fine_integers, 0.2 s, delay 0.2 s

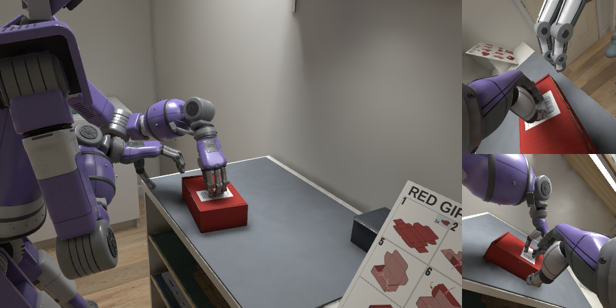R 308 -9 961, 50 -3 -86, 86 -5 50, 69, tips 15 5 124, 21 88 125, 4 89 125, -12 89 122. L 427 -22 905, 6 -1 -100, 1 100 -1, 20, tips 15 -29 124, 21 -65 125, 4 -65 126, -12 -65 122. Base. Camera 90 -964 1411, 36 86 -37, 92 -38 2
30816,-888,96107,19760,18622,5023,6863,1498,494,12434,2101,8849,12532,426,8865,12494,-1212,8925,12160,42746,-2223,90548,115,30856,-181,2032,1471,-2930,12427,2117,-6475,12506,419,-6450,12568,-1215,-6467,12199,0,0,0

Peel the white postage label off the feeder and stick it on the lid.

29714,-864,96067,19237,18126,5698,6966,1505,407,12428,2097,8902,12528,430,8925,12493,-1208,9009,12149,42754,-2280,90555,101,30908,-314,2080,1478,-2939,12506,2110,-6516,12554,421,-6450,12572,-1217,-6465,12202,6,-6,1
